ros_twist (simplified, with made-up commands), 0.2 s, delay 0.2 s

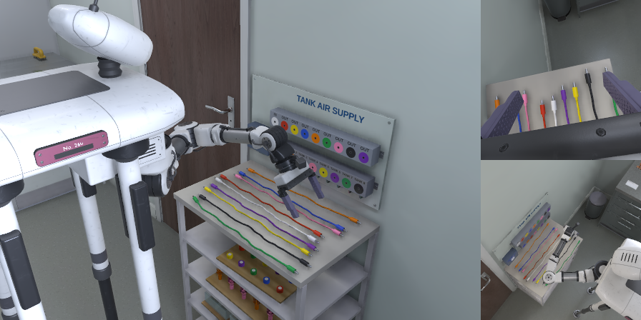R 620 -249 189, 12 -56 -82, -99 -4 -11, 110. Base. Camera -256 -932 924, 59 66 -47, 75 -66 0

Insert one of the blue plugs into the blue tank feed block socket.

twist: {linear: {x: -0.016, y: 0.007, z: -0.020}, angular: {x: 0.05, y: 0.08, z: -0.02}}
gripper: {position: 0.110}
cmd_vel: {linear: {x: 0.000, y: 0.000}, angular: {z: 0.00}}
